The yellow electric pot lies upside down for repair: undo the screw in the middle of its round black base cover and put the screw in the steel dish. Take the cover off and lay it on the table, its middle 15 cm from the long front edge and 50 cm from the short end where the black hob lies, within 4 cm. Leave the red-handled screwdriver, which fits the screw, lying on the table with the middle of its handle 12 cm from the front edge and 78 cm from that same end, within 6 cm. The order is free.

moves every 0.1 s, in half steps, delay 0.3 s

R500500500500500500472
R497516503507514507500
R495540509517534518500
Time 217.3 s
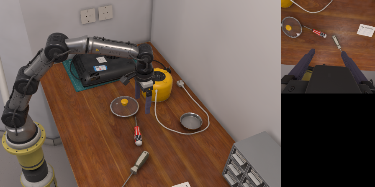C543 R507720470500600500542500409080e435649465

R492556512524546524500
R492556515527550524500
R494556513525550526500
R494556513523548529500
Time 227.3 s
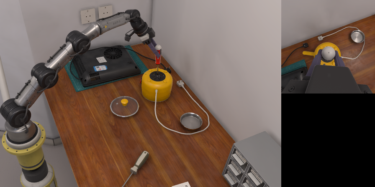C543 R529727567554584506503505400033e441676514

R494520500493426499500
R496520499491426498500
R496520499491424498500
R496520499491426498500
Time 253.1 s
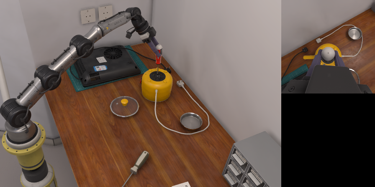C543 R530727567555584496482507402033e444685520

R500506506497444497500
R499506504497432497500
R496508504494430497500e495446455
R495508506494428497500
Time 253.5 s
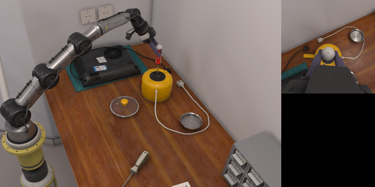C543 R530727568556583503496507400033e442681518

R493508505494428497500
R495508503494428497500
R493508502494426497500
R493508502493426496500
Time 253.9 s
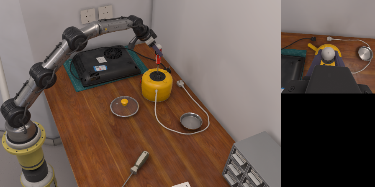C543 R529727569549582530548503412033e441668507

R492508500493426496500
R493508499493430496500
R496508499493434496500
R496506499494450497500
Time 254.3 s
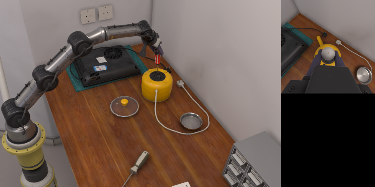C543 R528727569529582549586499450033e446670501

R497504497497476497500
R499498499
R499490499
R501486501499512501500
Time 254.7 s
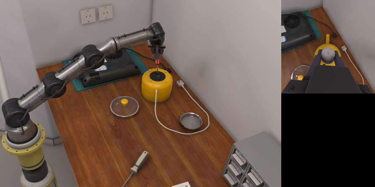C543 R527727569509583555599497487033e457684501

R503490503501534501500
R503496503501548501500
R504494501503558503500
R507498501503568503500
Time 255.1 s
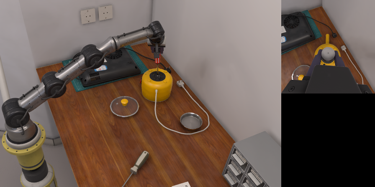C543 R527725569512584554598497483033e457684501

R508498500504576501500
R507498498506578503500
R505498497506576505500
R507496495504578504500
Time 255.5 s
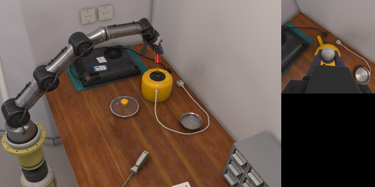C543 R528725569534583544580499440033e447671501

R508498494504580504500
R505498494506572503500
R504502493504562501500
R503500494503554503500
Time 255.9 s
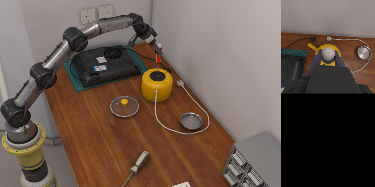C543 R530725569552583522534504406033e441669508

R501502496503546503500
R501504499501526501500
R501508499
R500508500
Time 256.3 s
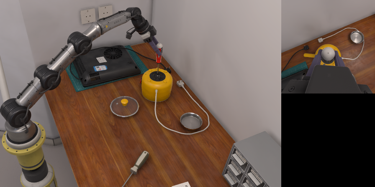C543 R530725567555583502493506400033e443680517

R500506500
R500506500
R501508501
hold
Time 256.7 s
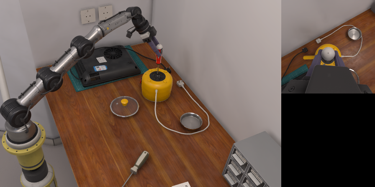C543 R530726567555584496482507402033e444687520

hold
R501500501
R500494500
hold
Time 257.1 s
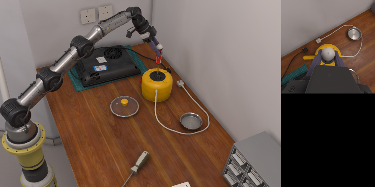C543 R530726567555584496482507402033e444687520

R499496501
hold
R499502501
R500504500
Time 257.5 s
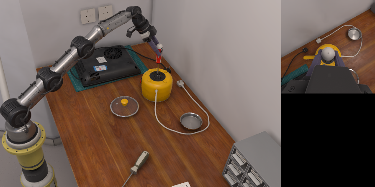C543 R530725567555584496482507402033e445687520

R500506500
R501506501
R501504501
R500504500
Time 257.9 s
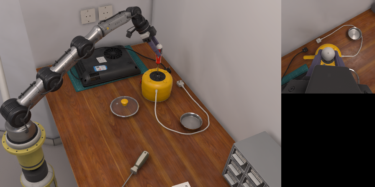C543 R530726567554584496482507402033e444687520

hold
hold
R500504503500476500500
R500506506499454499500
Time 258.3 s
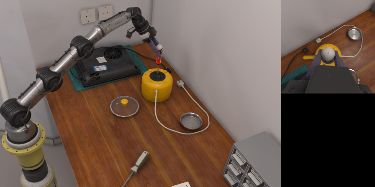C543 R530727567555584496482507402033e444687520

R497506506497442497500
R496506507497434497500
R495506506497430497500
R492508506494428497500
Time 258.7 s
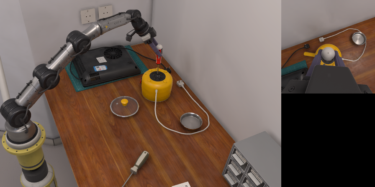C543 R530727568555583508505506400033e442678516

R492508506494426497500
R492508503494426497500
R492508503494428497500
R493508502494428497500
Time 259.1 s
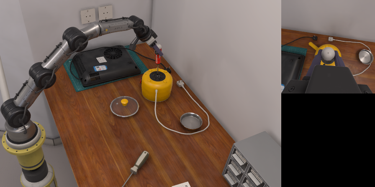C543 R529726569547582533555502416033e441668506

R492508500494428497500
R493508499494432497500
R493506499494442497500
R496506499496464499500
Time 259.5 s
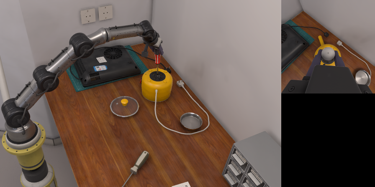C543 R528727570525582551590499457033e448671501

R497502500
R499494499
R499486499499504499500
R501486501500522500500
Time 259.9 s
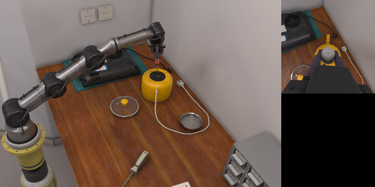C543 R527727569509583554599497489033e458686501

R504492504501540501500
R504498501503548503500
R506496500503558503500
R507498501503570503500
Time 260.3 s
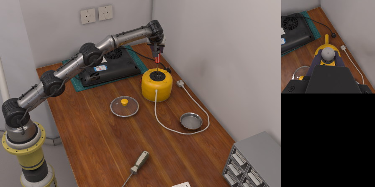C543 R527725570514584553598497479033e456683501

R508498500504576504500
R508498497506578503500
R507498495504578504500
R507498495504578504500
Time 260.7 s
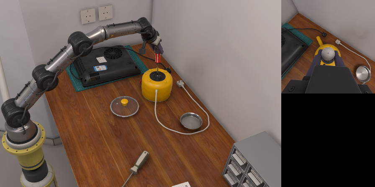C543 R528725570536583543577500437033e446671502

R507500493504578504500
R507500493506568503500
R505498494504556501500
R504500496503548503500
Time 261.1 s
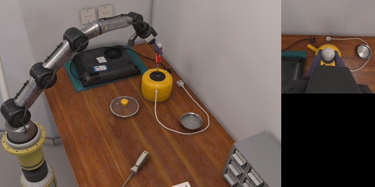C543 R530725569552583520530504405033e441670509

R501502496503542503500
R500504497501524501500
R501506499
R501506499
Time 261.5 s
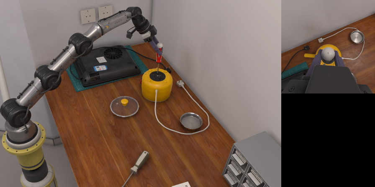C543 R531725568555584500489507401033e443682518

R500508500
R500506500
R500506500
hold
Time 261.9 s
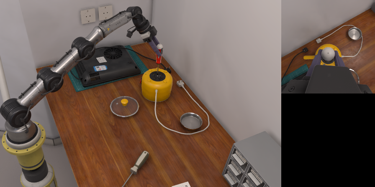C543 R531726567554584496482507402033e445688521

hold
R500504503499482499500
R497504503500464497500
R496506502501456496500
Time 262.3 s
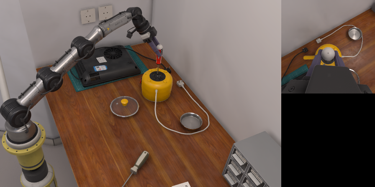C543 R531726567554584496482507402033e445687520

R493506502500448494500
R493506502498438496500
R494506500500436497500
R494506500499438499500
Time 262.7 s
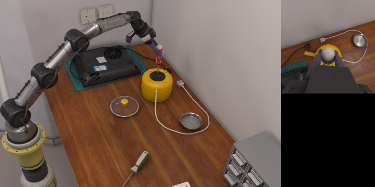C543 R530726568556582511509507401033e441675514

R494506500497436497500
R496506502496434499500
R496506502493434499500
R495506503493434499500
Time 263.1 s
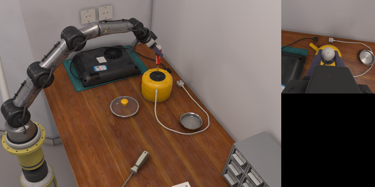C543 R529726568548580536554506416033e440666504

R496506502493434499500
R496506502494434497500
R496506502494446497500
R497504500496470499500
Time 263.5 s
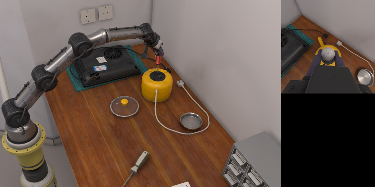C543 R529726568527580553587503452033e447670499

R499498499
R499490499
R500484500500510500500
R501488501501534501500
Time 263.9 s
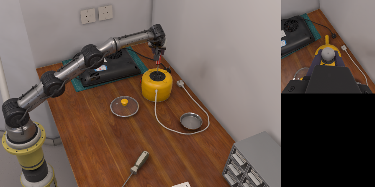C543 R528726568510582557598501481033e457683500

R503494503503552503500
R503496500501562501500
R504498498501570501500
R503498497503572503500
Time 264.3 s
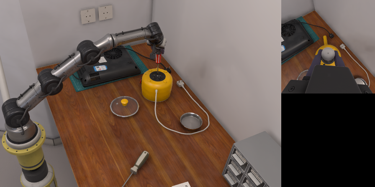C543 R528725568519581555594502465033e454678499

R503498497504572504500
R503496497504570504500
R503500497503570503500
R504500496503572503500
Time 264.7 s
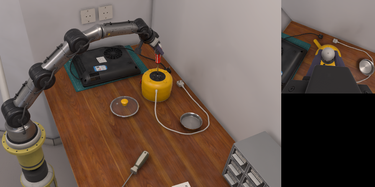C543 R529725568540581543569504428033e443667501

R503498494504572501500
R503498494504566501500
R501500496503560503500
R500502497503552503500
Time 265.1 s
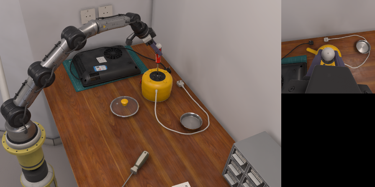C543 R530724567556581516516508402033e439669509

R499506499501532501500
R500508500
R500506500
R500506500501500499500
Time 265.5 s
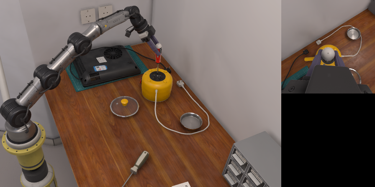C543 R530724566557582494475510404033e442682519

R501506501
R500506500
R501504501
R501502501
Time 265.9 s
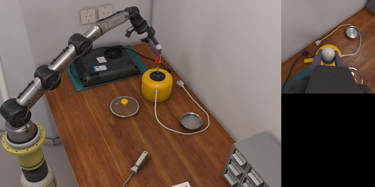C543 R530726566557582493473511404033e443684520

hold
hold
R503504503499476499500
R502504504497450497500
R500506503498438496500
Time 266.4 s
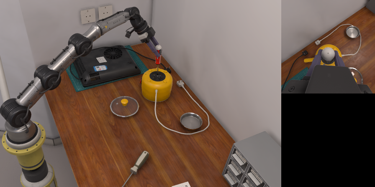C543 R530726566557582493473510404033e442684520

R497506503497434497500
R497506506496432499500
R496506504496432499500
R496506504496432499500
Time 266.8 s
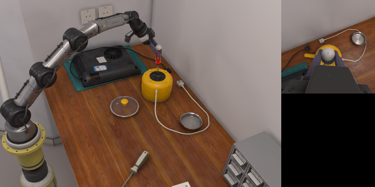C543 R530726567558581509503509400033e439672512

R497506503496434499500
R496506502496434499500
R495506503494430497500
R495506503493428496500
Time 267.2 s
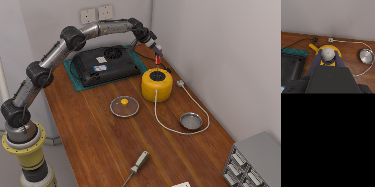C543 R529726568548580536552506415033e440666503

R496506502494432497500
R497506500494436497500
R497504500496456499500
R497502500
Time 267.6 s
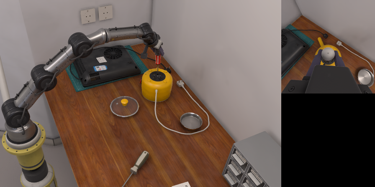C543 R529726568527580553587503451033e448671499

R497496500
R499488499
R500484500500520500500
R504490501501544501500
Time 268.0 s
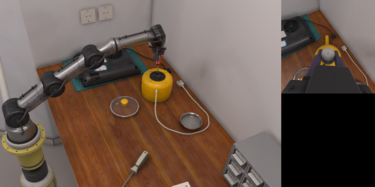C543 R528726568510581558598501481033e457683499

R503494503503558503500
R503498500503566503500
R504496498503570503500
R503498497503570503500
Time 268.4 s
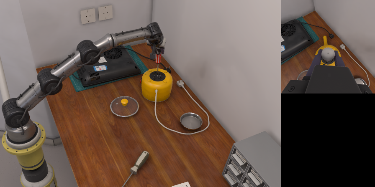C543 R528724568519581555594502465033e452676499

R503500497503570503500
R503498497504568501500
R503500497503570503500
R503500494504572504500
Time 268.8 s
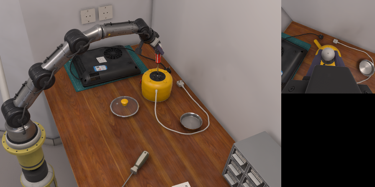C543 R529725568542581541565505424033e442667502

R503498494504570501500
R503498494504564501500
R501500496503560503500
R500502497503546503500
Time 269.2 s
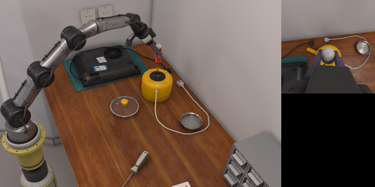C543 R530724567556581517518508402033e439669509

R499506499501522501500
R500506500500506500500
R500508500
R500508500
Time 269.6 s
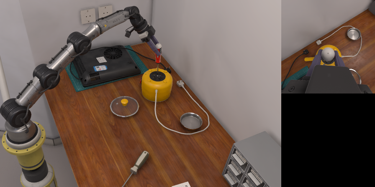C543 R530724566557582494475510404033e442683519

R500506500
R501504501
hold
hold
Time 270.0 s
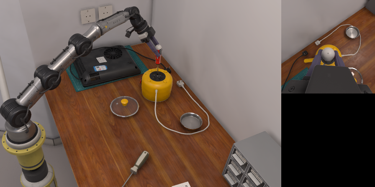C543 R530726566557582492473510404033e443684520

R500504503499474499500
R500506503497448497500
R497506503497436497500
R497506503497432497500
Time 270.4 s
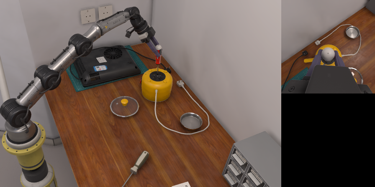C543 R530726566557582492473510404033e443685520

R496506504496432499500
R499506504496434499500
R496506504496434499500
R497506503496436499500
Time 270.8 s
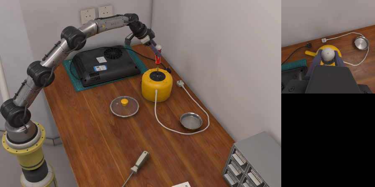C543 R530726567557580517518508402033e439668509

R496506504494436497500
R495506503494432497500
R496506502494428497500
R496506502494430497500
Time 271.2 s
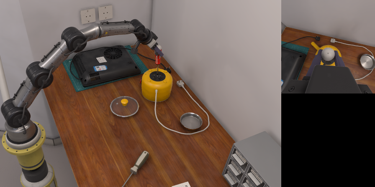C543 R529726568544580541562506422033e442666501

R496506502494434497500
R497506500494458497500
R499502499499484499500
R499494499
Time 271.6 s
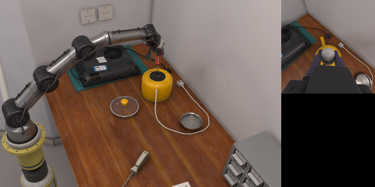C543 R528726568520580556593502463033e451675498

R500488500497502500500
R501486501499524501500
R503492503501548501500
R504494501504562501500
